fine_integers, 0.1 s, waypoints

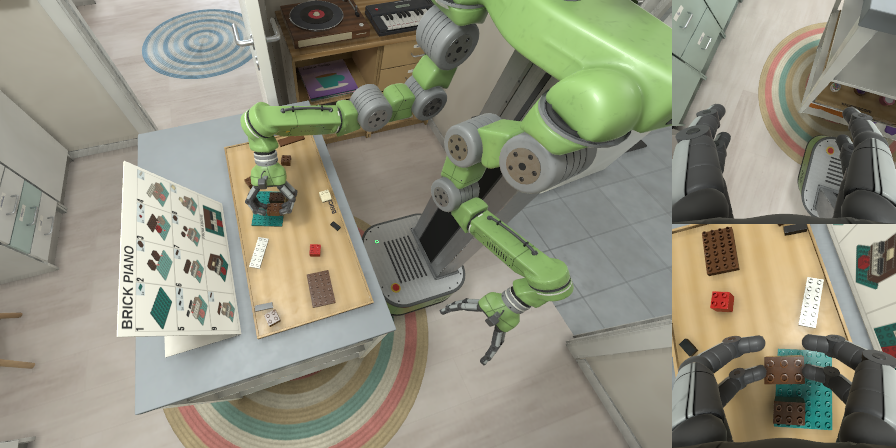R 581 -34 86, 12 49 -86, 97 -25 -1, 36, tips 18 -26 131, 18 26 131, -18 28 131, -18 -28 131. L 168 421 -10, 52 16 -84, 27 -96 -2, 126, tips 18 74 147, 18 -74 147, -18 -74 147, -18 74 147. Base. Camera 547 442 835, -15 -46 -88, -96 29 1
58082,-3420,8600,-21780,-16805,-5842,3567,1842,-2582,13077,1842,2585,13067,-1842,2770,13095,-1842,-2809,13107,16779,42112,-980,-28960,-3981,-8615,12610,1842,7401,14657,1842,-7408,14653,-1842,-7408,14653,-1842,7409,14653,0,0,0

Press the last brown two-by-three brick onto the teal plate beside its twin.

58933,-4333,7514,-22449,-16289,-5990,3582,1842,-2577,13078,1842,2600,13086,-1842,1669,12693,-1842,-1609,12607,16775,42151,-1002,-28952,-3984,-8612,12610,1842,7402,14657,1842,-7409,14653,-1842,-7409,14653,-1842,7410,14653,-27,-74,-2
